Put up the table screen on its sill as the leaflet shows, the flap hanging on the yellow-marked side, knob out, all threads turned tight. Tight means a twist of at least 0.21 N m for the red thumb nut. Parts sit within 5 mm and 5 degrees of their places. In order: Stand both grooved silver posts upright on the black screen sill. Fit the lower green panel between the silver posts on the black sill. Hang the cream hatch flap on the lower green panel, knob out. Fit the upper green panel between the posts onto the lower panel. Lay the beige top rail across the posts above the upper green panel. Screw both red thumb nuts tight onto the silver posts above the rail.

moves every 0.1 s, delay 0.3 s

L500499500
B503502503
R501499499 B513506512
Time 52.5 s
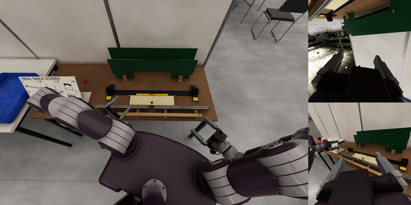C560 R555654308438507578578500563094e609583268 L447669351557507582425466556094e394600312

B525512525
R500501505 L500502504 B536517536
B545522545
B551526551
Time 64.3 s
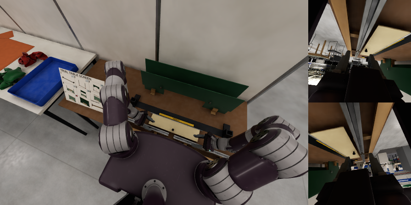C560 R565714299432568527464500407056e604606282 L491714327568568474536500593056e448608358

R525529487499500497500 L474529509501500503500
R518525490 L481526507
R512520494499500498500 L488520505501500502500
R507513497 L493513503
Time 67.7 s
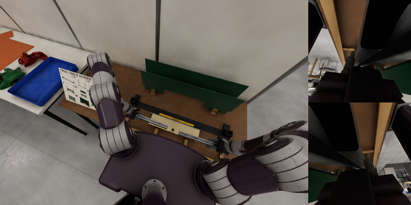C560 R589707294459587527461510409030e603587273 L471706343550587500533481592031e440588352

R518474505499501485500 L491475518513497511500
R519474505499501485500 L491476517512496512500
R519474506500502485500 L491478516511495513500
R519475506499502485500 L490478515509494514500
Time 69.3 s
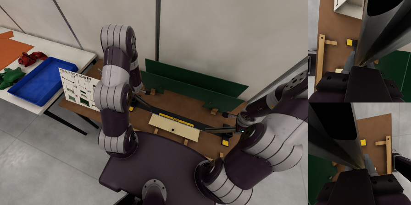C560 R623677308531595491467502405030e588556293 L456674374469590531539482590031e472555337

R521485512489500491500 L495489522489499513500
R519486512490500492500 L496489521490500512500
R514489509493500494500 L497491515493500509500
R508492505496500496500 L497494508497500505500
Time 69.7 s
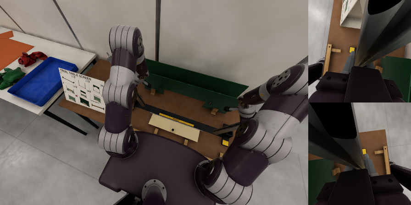C560 R632672312542587474467488407030e587561298 L453670384451586515538506592031e476560342

R504494501 L498496503499500502500
hold
hold
hold
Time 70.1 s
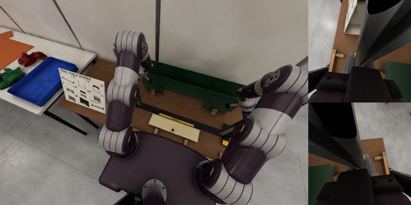C560 R636669315547582467466482408030e587563301 L452668389443582508537517591031e477564344

R504500502500500499500 L498500502501500501500
R508501503499500498500 L496501506501500502500
R514503506499499496500 L493502513502501504500
R519504509500499494500 L491503518502501505500
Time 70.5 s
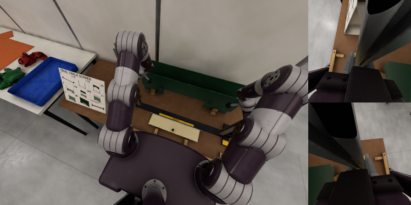C560 R637669316547582467466482408030e587564301 L452668390443582508537517591031e477564345

R520505508499499495500 L489504519502501504500
R519504506499499496500 L488504517503501504500
R516502502500499497500 L488503511
R514501497 L488501506
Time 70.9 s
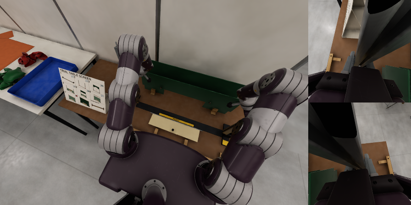C560 R644672318552578465465482408030e590570304 L448670397438578510537517591031e477570348

R512501494 L487500504
R511501495 L488501504
R510500497 L491501505
R507500499 L494501505
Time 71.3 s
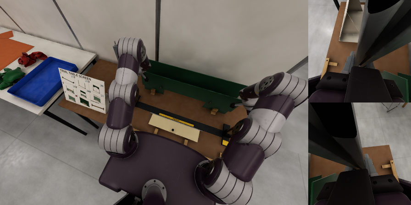C560 R651674318554577466466483408030e593574303 L442672401437576512537516591031e474573350

R503500500501500497500 L498500501501500501500
R498499499501500495500 L501499497503500502500
R492498497502499494500 L504498492506500503500
R488498496503499492500 L506498488508500504500
